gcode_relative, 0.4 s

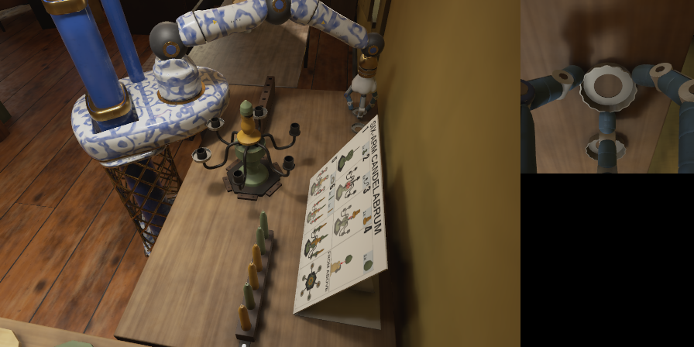R 656 -197 775, 0 0 -100, 43 -90 0, 51, tips 0 -33 147, 30 17 147, -29 17 147. Base. Camera -67 -1019 1551, 24 64 -72, 91 -40 -5

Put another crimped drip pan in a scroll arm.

G91 G1 X0.1 Y-0.9 Z8.7 A0.0 B0.0 C0.0 S32.1
M100 (thumb) 0.0 17.3 -3.6
M100 (index) -16.5 -10.1 -5.0
M100 (middle) 17.3 -10.2 -6.0
